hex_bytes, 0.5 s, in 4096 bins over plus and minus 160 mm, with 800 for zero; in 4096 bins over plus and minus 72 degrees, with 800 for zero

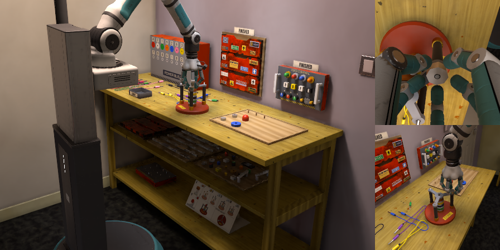R 27 547 2081, 0 100 0, -98 0 20, 35, tips 0 -25 146, 24 -8 146, 15 21 146, -15 20 146, -24 -8 146. Base. Camera 704, 0 35 94, 100 -1 0

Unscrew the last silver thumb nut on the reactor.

7FF8038007FF806E41C238008008007F07FF8037EB7E980580E80080380E8027FA800800800
